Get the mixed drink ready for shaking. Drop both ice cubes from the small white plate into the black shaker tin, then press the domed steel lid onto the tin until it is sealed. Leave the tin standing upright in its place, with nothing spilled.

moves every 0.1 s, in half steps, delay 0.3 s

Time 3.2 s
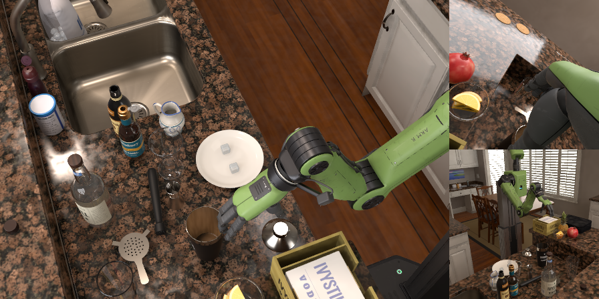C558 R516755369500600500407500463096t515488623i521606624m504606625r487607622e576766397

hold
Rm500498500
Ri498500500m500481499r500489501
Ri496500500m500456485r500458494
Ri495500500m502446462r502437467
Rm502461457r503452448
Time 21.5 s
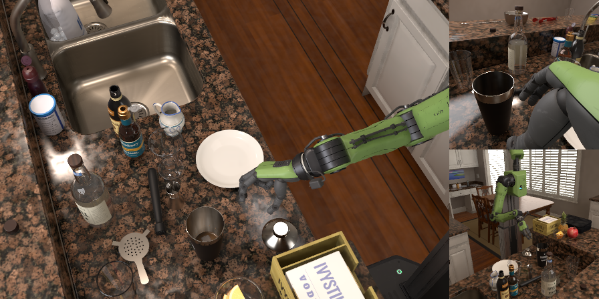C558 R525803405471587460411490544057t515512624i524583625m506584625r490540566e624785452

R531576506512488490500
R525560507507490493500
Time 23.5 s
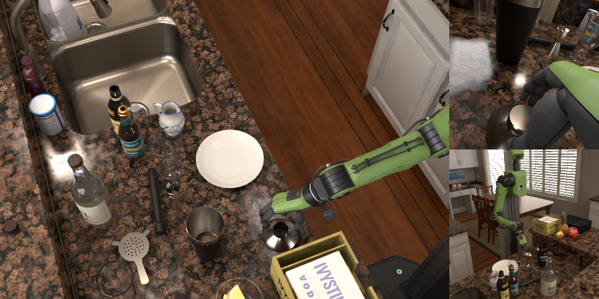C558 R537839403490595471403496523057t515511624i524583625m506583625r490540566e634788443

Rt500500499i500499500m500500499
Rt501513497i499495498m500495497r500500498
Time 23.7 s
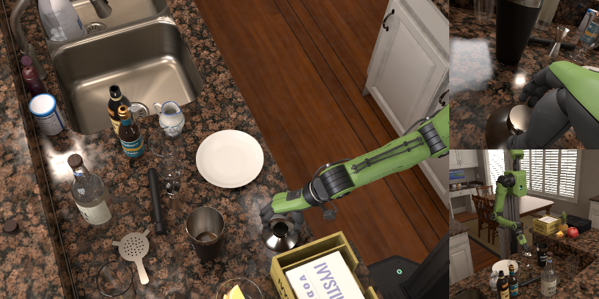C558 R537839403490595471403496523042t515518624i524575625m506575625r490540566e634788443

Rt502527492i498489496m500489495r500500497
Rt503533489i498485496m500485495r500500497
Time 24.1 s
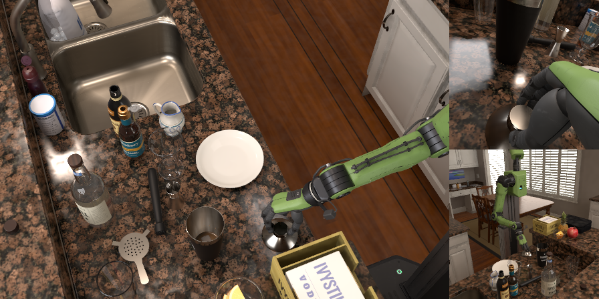C558 R537839403490595471403497523035t515522624i524571625m506572624r490540565e634788443

R500488500t503532489r500500497
R500470500500502500500r500501497
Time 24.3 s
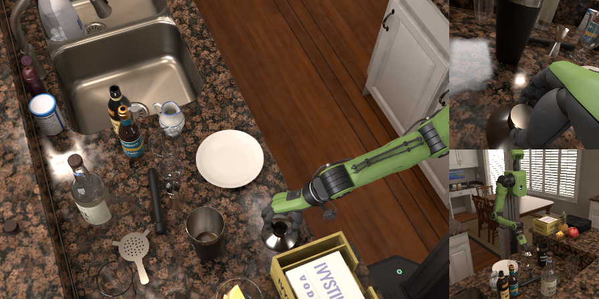C558 R537839403490595471403497523033t515523624i524571625m506572624r490540563e634788443

R498448498500504500500
R491422496499504506500t503533488r500501497
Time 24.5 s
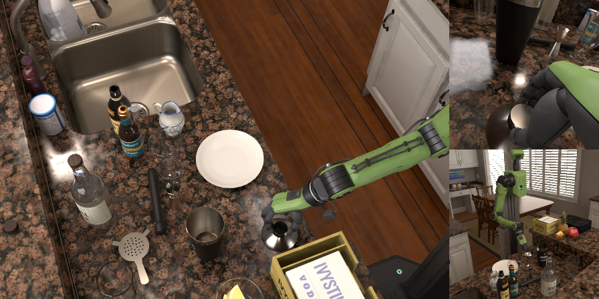C558 R537839403490595471403496523033t515523624i524570625m506571625r490540561e634788443

R483402495496502513500
R475394493495500519500
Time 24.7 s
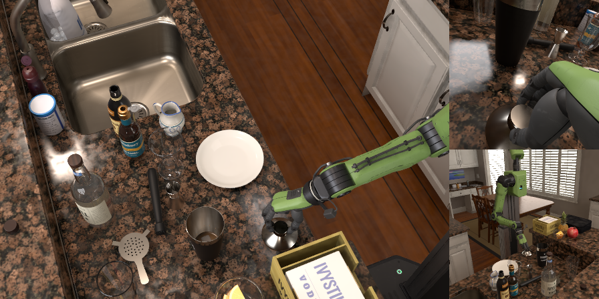C558 R537835403489595471403496524033t515523624i524570625m506571625r490541559e633788444

R469394492494500523500r500501499
R465394492491500525500
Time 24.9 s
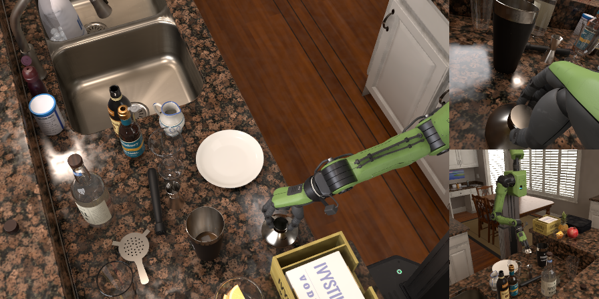C558 R536827403487595470403494525033t515523624i524570625m506571625r490542557e632787446

R461398491492500523500
R450406487495504515500
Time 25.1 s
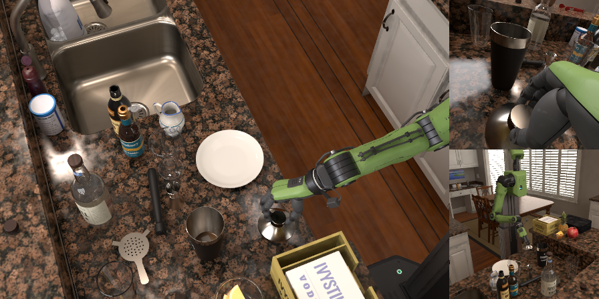C558 R533816402480593468404488525033t515523624i524570625m506571625r490542556e630786449

R432418482498506510500
R413440476499508504500
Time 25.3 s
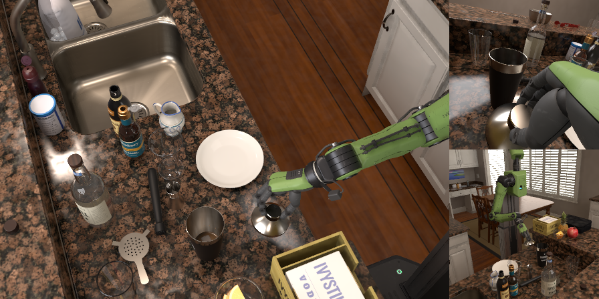C558 R529805402472590465405480526033t515523624i524570625m506571625r490543556e626785451

R403464475500506502500
R405486477
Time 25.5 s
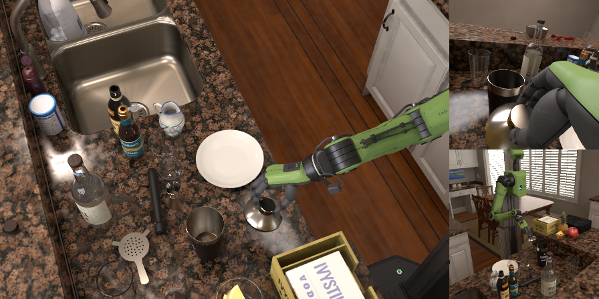C558 R523795400467587465407476527033t515523624i524570625m505571625r490543556e619785448

R416500481
R435506486
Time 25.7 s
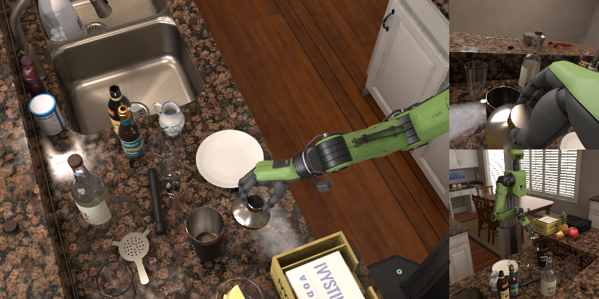C558 R514790398465587465408475530033t515523624i524570625m505571625r490543556e609785441

R453504492
R474502497
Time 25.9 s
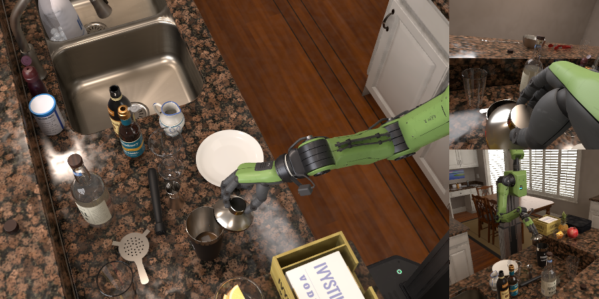C558 R504789395465587466408475531033t515523624i524570625m505571625r490543556e602784436

R490500500
hold
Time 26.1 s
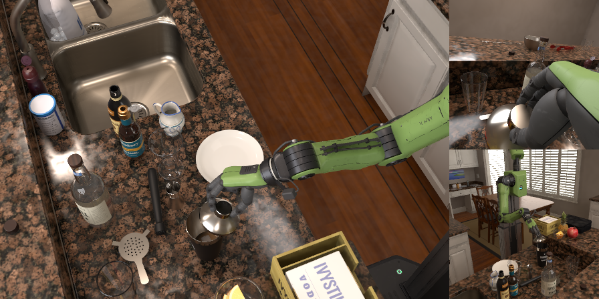C558 R498790394465587466408475530033t515523624i524570625m506571625r490543556e599783433

hold
hold
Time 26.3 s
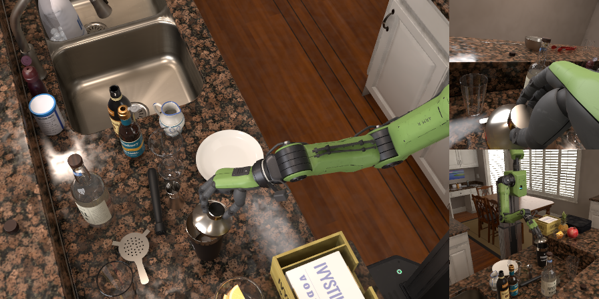C558 R496790393465587466408475530033t515523624i524570625m505571625r490543556e598783432

hold
R496512497504498499500
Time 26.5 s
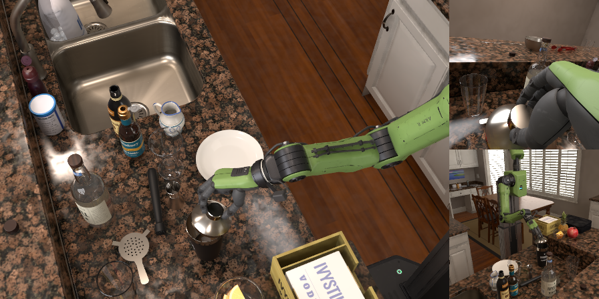C558 R496790393464587466408474530033t515523624i524570625m505571625r490543556e598783432

R492520497506496499500
R491522496504496501500
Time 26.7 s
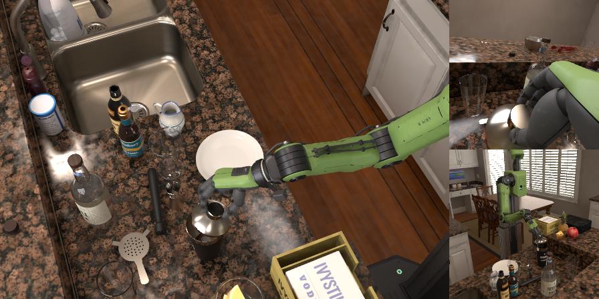C558 R496790393464587466408474531033t515523624i524570625m505571625r490543556e598783432

R491516496502498500500
R491510496
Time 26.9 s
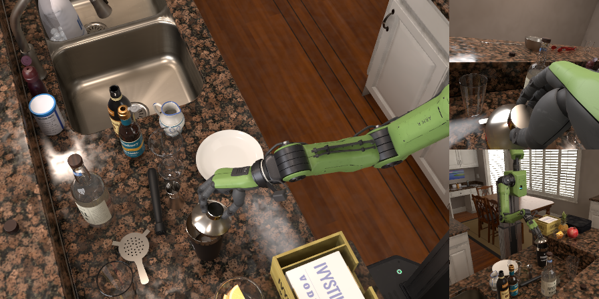C558 R495791393465588467408475529033t515523624i524570625m505571625r490543556e598783432

R488504498
R488502498500500498500t502533488i498483495m500483493r500501500
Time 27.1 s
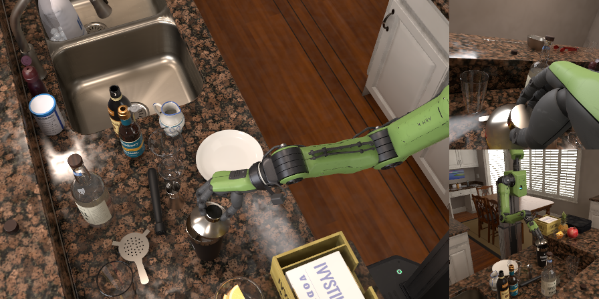C558 R494794393465588467408474528033t515523624i524570625m505571625r490543556e597783431

R488502498501502496500
R489504496502502490500
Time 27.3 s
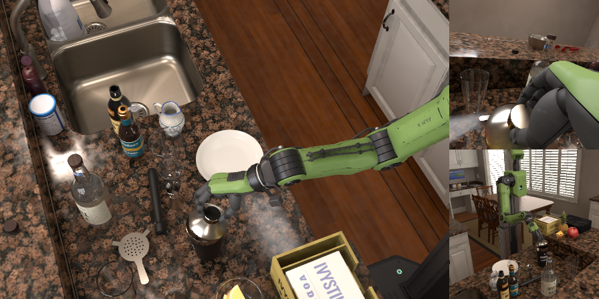C558 R493794393466588467407474527033t515523624i524570625m505571625r490543556e597782430

R486504498505504485500
R486506498505504483500
